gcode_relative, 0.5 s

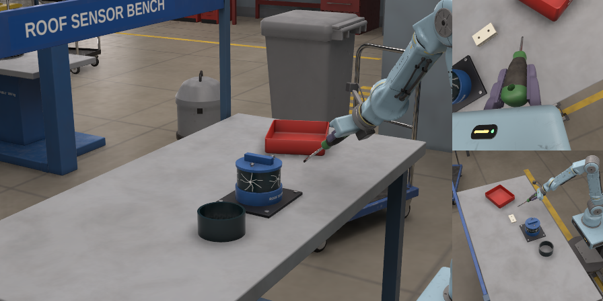R 496 -243 116, 72 -29 -63, -37 -93 0, 31. Camera -229 1456 681, 51 -80 -31, -85 -53 -1

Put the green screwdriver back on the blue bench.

G91 G1 X-19.1 Y8.7 Z-44.7 A-0.1 B-0.2 C0.0 S0.2
